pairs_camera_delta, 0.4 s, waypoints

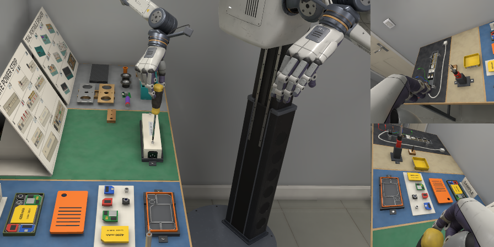R -87 -98 1391, 12 92 37, -51 38 -77, 15, tips 14 26 124, 15 67 125, 6 45 63, -10 43 56, -22 41 51. L 234 -76 953, -10 87 49, 78 -24 58, 96, tips 15 12 123, 21 -106 124, 4 -106 125, -13 -107 122, -28 -104 102. Base. Camera 846, 10 -87 -49

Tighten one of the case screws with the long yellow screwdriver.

R: position x=+1 y=+0 z=-3 rotation rx=+2.5 ry=-28.6 rz=-16.9 grip=-14 thumb thumb_x=+2 thumb_y=+24 thumb_z=-7 index index_x=+4 index_y=-24 index_z=-8 middle middle_x=+0 middle_y=+0 middle_z=+1 ring ring_x=+0 ring_y=-1 ring_z=+1 little little_x=+1 little_y=+0 little_z=+1 | L: position x=+0 y=+1 z=-1 rotation rx=+0.1 ry=+0.0 rz=+0.0 | base forward=+0 left=+0 turn_left=+0.0
